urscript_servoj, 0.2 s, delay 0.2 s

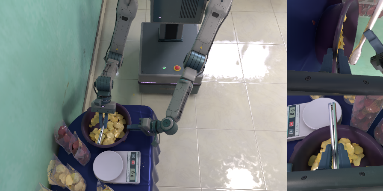R joints 31 16 97 13 -82 5, 735 -357 119, 70 -5 -71, -7 -100 0, 12. L joints 60 -22 21 57 -73 -3, 722 -230 68, -9 -91 -40, -7 -39 92, 9. Torso joints 295. Camera 1205 -132 1239, -50 -3 -87, -4 100 -1
servoj([0.5371, 0.2787, 1.6888, 0.2247, -1.4397, 0.0903]) # right
rq_move(227) # right
servoj([1.0386, -0.3800, 0.3688, 0.9907, -1.2808, -0.0507]) # left
rq_move(234) # left
set_torso([0.295])

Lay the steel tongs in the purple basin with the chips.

servoj([0.5041, 0.2682, 1.6463, 0.2145, -1.3852, 0.0794]) # right
rq_move(240) # right
servoj([1.0402, -0.3803, 0.3653, 0.9831, -1.2789, -0.0513]) # left
rq_move(237) # left
